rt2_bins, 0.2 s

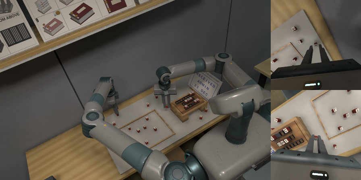R 585 -31 910, 1 0 -100, 58 82 1, 15. L 764 247 887, 4 -2 -100, 93 -38 5, 28. Base. Camera -229 418 1968, 69 -23 -69, -46 -87 -17

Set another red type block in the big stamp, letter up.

0 124 94 145 128 127 70 237 128 128 128 128 128 128 199 128 128 128
